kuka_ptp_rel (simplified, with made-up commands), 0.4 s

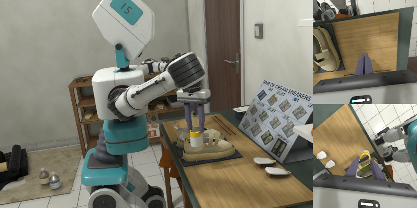R joints 126 44 -109 128 -66 81 27, 329 -163 204, 0 -1 -100, -77 64 -1, 43. L joints 94 61 -92 111 92 -91 -129, 427 288 128, 0 0 -100, -2 100 0, 2. Torso joints 256. Base. Camera 83 -1161 635, 9 95 -29, 99 -12 -10

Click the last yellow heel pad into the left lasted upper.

R: PTP_REL {A1 3.17, A2 -21.30, A3 3.54, A4 -12.18, A5 9.14, A6 -3.70, A7 28.22}
R: GRIP(37.7)
L: PTP_REL {A1 -0.11, A2 0.02, A3 -0.06, A4 0.04, A5 -0.12, A6 0.14, A7 0.02}
L: GRIP(6.0)
SET_torso({t1 1.2})
